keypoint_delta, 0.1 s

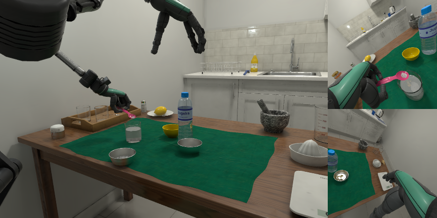R 34 -19 612, 0 100 0, 98 0 22, 96, tips 15 -12 123, 21 106 124, 4 106 125, -13 107 122, -28 104 102. L -197 248 1029, 23 97 2, -66 18 -73, 4, tips 17 -33 106, 18 -60 108, 7 -44 71, -10 -41 63, -21 -40 57. Camera 371, -1 23 97, 100 3 0

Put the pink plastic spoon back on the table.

R500500500 L509492481488499538482498530t500499500i501503499m500500500r500500500l500500500
